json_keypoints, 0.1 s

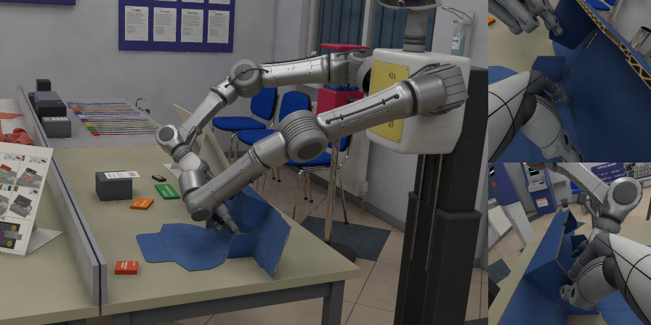R 578 -143 127, -71 11 -69, 15 99 1, 0, tips 17 40 133, 18 53 135, 7 48 68, -11 47 60. L 554 -32 30, -67 15 -73, -6 97 25, 68, tips 9 10 133, 17 -102 137, 7 -47 80, -11 -43 71. Base. Camera 984 1581 667, -26 -93 -25, -97 25 5
{"right": {"points": [663.9, -156.9, 209.8, 577.0, -153.1, 126.6, 580.0, -133.3, 126.8], "thumb": [16.8, 39.7, 133.3], "index": [18.4, 53.3, 135.0], "middle": [6.7, 48.2, 68.0], "ring": [-10.7, 47.0, 60.2]}, "left": {"points": [634.4, -49.7, 117.3, 550.9, 10.4, 41.4, 556.5, -74.9, 19.1], "thumb": [8.7, 10.2, 133.0], "index": [17.4, -101.6, 136.8], "middle": [6.6, -47.1, 80.2], "ring": [-11.0, -43.2, 70.9]}, "base": [0.0, 0.0, 0.000]}

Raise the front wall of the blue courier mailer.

{"right": {"points": [678.7, -156.2, 197.3, 592.1, -152.7, 113.7, 595.1, -132.9, 113.8], "thumb": [19.2, 55.6, 127.5], "index": [21.8, 36.4, 127.9], "middle": [6.7, 47.7, 68.3], "ring": [-10.7, 46.4, 60.4]}, "left": {"points": [631.9, -50.2, 111.2, 548.7, 11.8, 37.1, 553.2, -70.8, 13.0], "thumb": [8.4, 9.8, 133.1], "index": [14.6, -97.6, 136.9], "middle": [6.8, -46.9, 80.6], "ring": [-11.0, -43.2, 70.8]}, "base": [0.0, 0.2, 0.000]}
